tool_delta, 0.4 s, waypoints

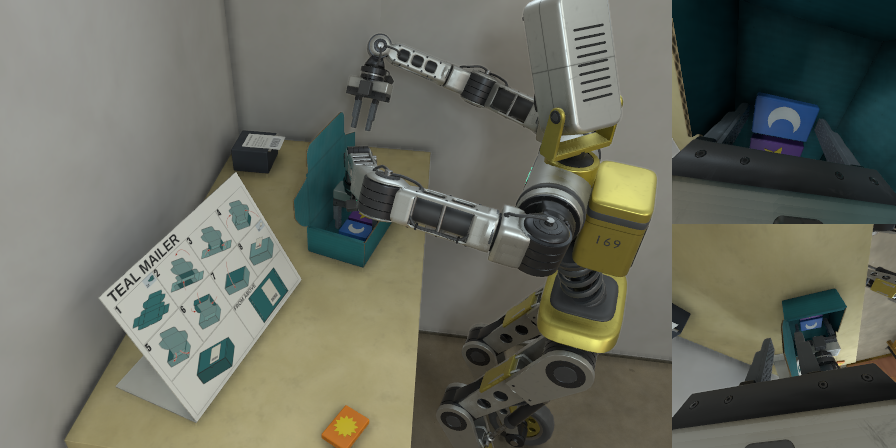R 69 762 1409, -22 87 -45, 91 1 -42, 30. L 53 943 1190, 0 100 0, -91 0 42, 92. Base. Camera 960, 0 62 79, 100 0 0

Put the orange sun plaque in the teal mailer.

R500500500 L500501478500500500501
